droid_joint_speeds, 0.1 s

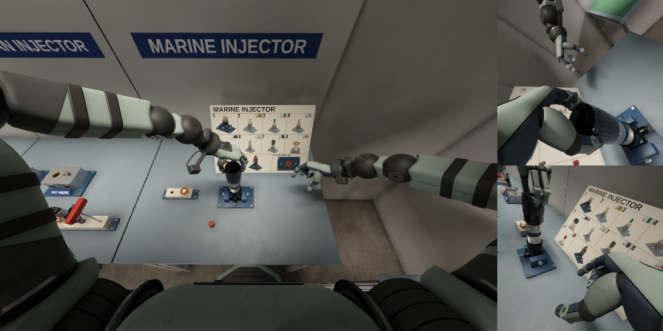R joints 132 62 22 118 8 -18 -53, 426 -180 158, -29 49 -82, 86 51 0, 36, tips 12 6 104, 13 72 106, 5 37 62, -8 34 55. L joints 140 21 28 114 -2 -21 -71, 442 52 215, -1 1 -100, -19 98 1, 45, tips 13 -10 104, 20 -68 105, 5 -68 105, -8 -36 46. Torso joints 774. Base. Head 0 54. Camera 129 0 677, 58 0 -82, 0 -100 0

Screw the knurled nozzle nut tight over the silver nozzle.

[-0.02, -0.01, 0.01, -0.02, -0.01, -0.01, 0.00, 0.55, 0.000, 0.000, 0.000, 0.000, 0.000, 0.000, 0.000, 0.000, 0.000, 0.000, 0.000, 0.000, 0.28, -0.23, 0.19, 0.61, 0.69, 1.38, 1.84, 0.62, 0.000, 0.000, 0.000, 0.000, 0.000, 0.000, 0.000, 0.000, 0.000, 0.000, 0.000, 0.000, 0.001, 0.000, 0.000, 0.00, 0.00, 0.00]
